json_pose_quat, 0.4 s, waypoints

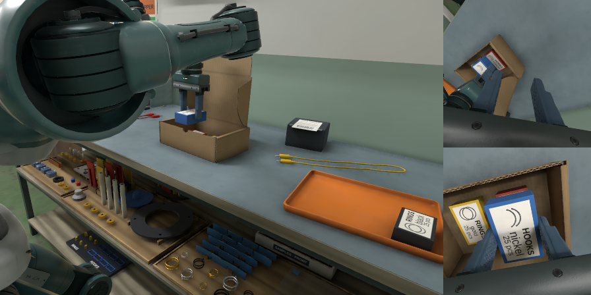R 496 55 103, 0 1 -100, 0 100 1, 54. L 487 263 271, 1 -34 -94, 76 61 -21, 40. Base. Camera -111 -560 307, 73 59 -34, 64 -77 4
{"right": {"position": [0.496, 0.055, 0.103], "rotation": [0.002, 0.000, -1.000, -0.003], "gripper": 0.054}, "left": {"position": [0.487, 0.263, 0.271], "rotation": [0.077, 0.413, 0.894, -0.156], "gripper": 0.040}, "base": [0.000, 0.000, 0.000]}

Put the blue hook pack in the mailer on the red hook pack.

{"right": {"position": [0.500, 0.054, 0.061], "rotation": [0.002, 0.000, -1.000, -0.002], "gripper": 0.068}, "left": {"position": [0.486, 0.263, 0.271]}}
